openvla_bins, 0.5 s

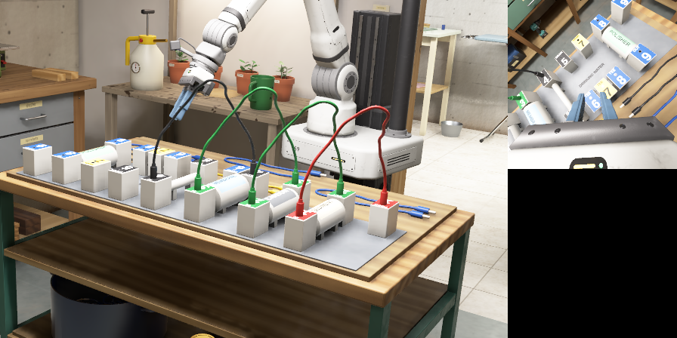R -188 -134 1812, -47 88 -9, -35 -10 93, 28. Base. Camera 1424, 6 -96 -28

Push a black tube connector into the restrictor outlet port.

125 123 168 131 194 95 65 128 128 128
